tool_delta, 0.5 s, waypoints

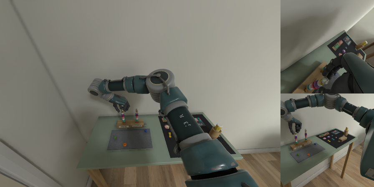R -122 418 467, 0 100 0, 94 0 34, 24, tips 15 27 124, 23 66 126, 6 66 125, -10 40 60, -21 39 55. Base. Camera 573, 0 53 85, 100 0 0

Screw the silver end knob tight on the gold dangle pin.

R500501500500500453501t500499500i500500500m500501500r500500505l500500504 B500500500
